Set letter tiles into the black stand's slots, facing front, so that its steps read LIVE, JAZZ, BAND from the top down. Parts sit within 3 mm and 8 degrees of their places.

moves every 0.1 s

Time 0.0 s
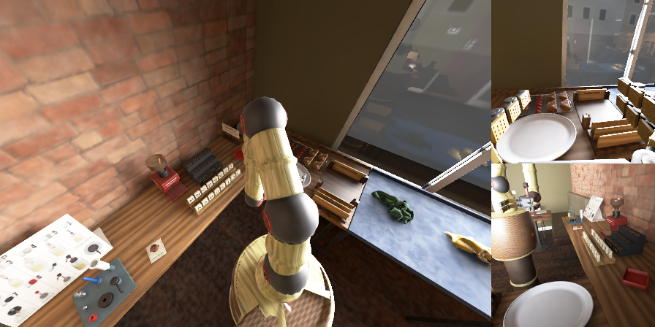C549 R562669384576507564564490424132e511560333

R500498499
B502499500
B506496500
B512491500
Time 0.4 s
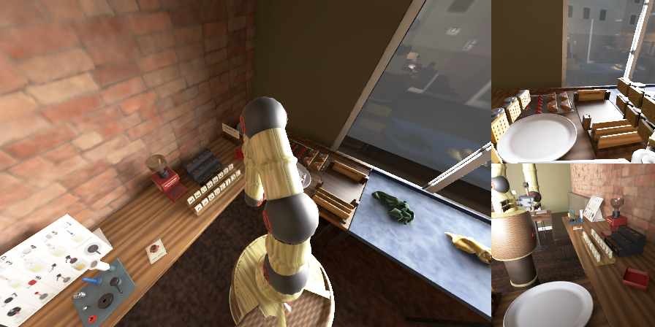C549 R562668385576507564564490424132e511560334

R501500501 B519487500
B525483500
B529480500
B533477500
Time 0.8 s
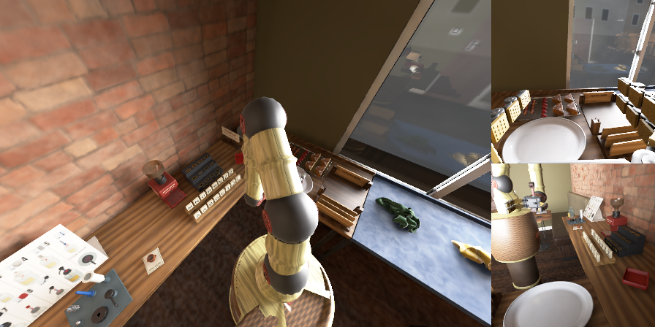C549 R562669385576507564565490424132e511560332

B537475500
B539473500
B540473500
B540473499
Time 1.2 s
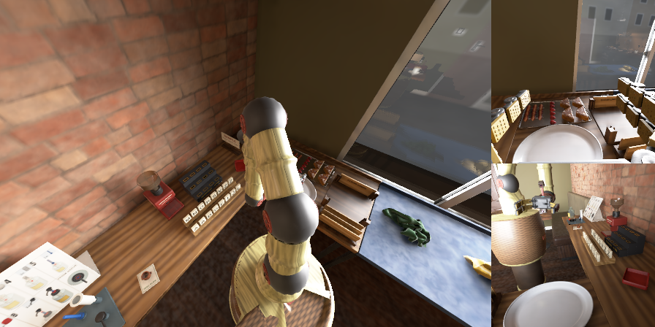C549 R562669384576507564564490424132e511560331

B539473499
B537474500
B535476500
B531479500
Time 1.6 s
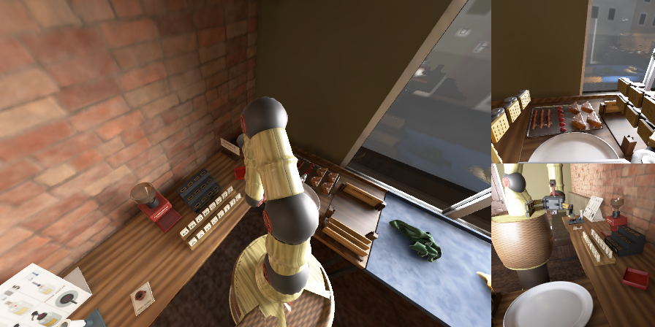C549 R562669383576507564564490424132e512560330

B526483500
B520486500
B514490500
B508494500
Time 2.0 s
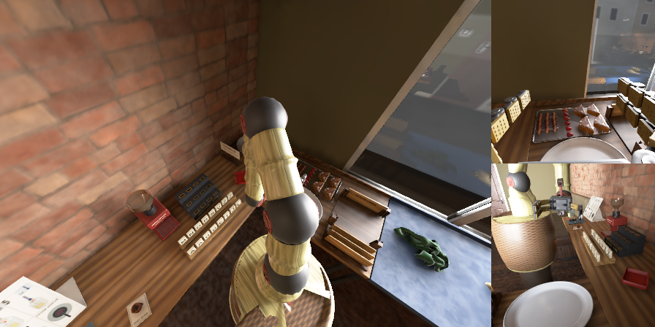C549 R562669383577507564564490424132e512560331

hold
hold
hold
hold
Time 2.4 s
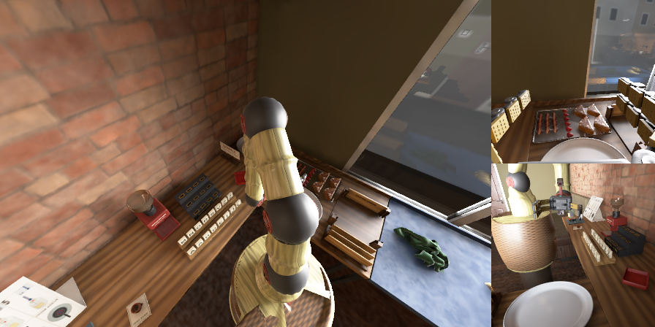C549 R562669384576507564564490424132e511560334

hold
hold
hold
hold
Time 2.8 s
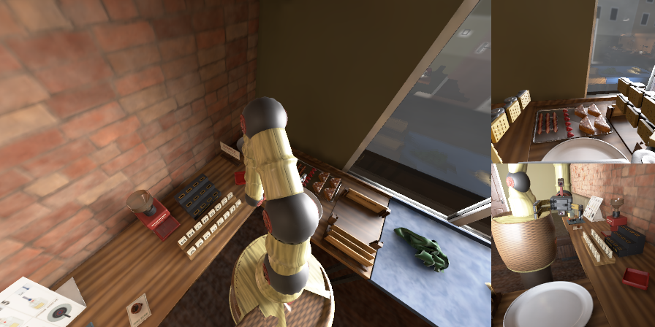C549 R562669384576507564564490424132e511560333

R492503495501504501460
R481509493503508502460
R469515490506515504460
R463519487508522506500
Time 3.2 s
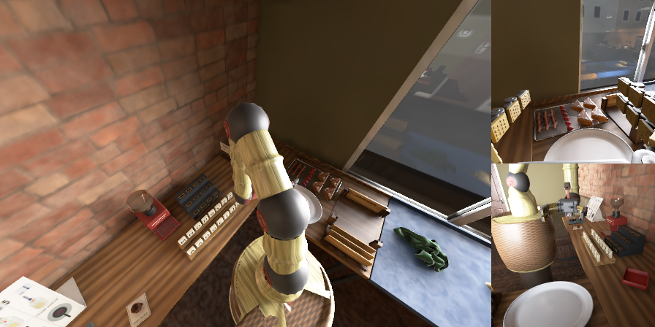C549 R553674381586507551551498414132e501564335

R461521486509527508500
R463520485510530509460
R466519485511531509460
R469518486511531509460
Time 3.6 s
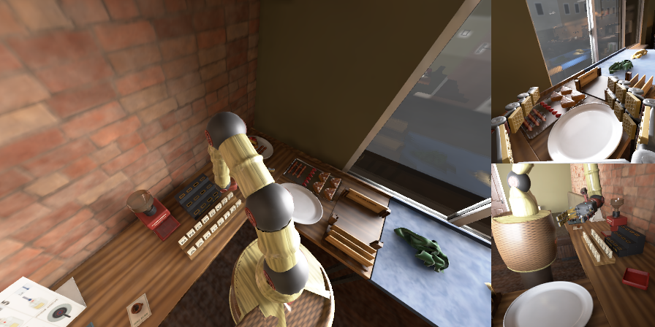C549 R538683375598513512510516402104e488573339

R471517488511531510460
R471517488511531510460
R472516489511531509460
R473515489510531509460
